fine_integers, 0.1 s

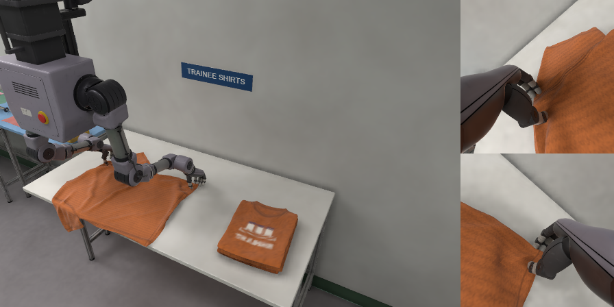R 476 -258 815, -4 0 -100, 100 0 -4, 28, tips 16 26 124, 22 68 125, 5 71 125, -12 66 122, -32 67 109. L 435 294 816, 3 0 -100, -100 0 -3, 40, tips 15 -19 124, 23 -74 125, 5 -74 125, -13 -75 122, -34 -75 110. Base. Camera -691 -1053 1900, 76 38 -53, 46 -89 2
47567,-25805,81492,-22032,-22034,468,2831,1567,2609,12364,2234,6772,12486,500,7108,12500,-1246,6594,12166,-3224,6694,10937,43474,29378,81642,-22005,22074,-307,3991,1502,-1948,12426,2296,-7440,12529,500,-7439,12506,-1328,-7503,12172,-3392,-7499,10959,0,0,0

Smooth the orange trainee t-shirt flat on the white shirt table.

47201,-25823,81068,-21987,-21980,572,3196,1467,2309,12364,2234,7072,12486,500,7160,12497,-1246,6895,12166,-3324,6894,10937,43135,29362,81268,-22011,22082,-304,3347,1502,-2748,12326,2296,-7040,12529,500,-7239,12506,-1228,-6903,12172,-3292,-6999,10959,-12,-1,0
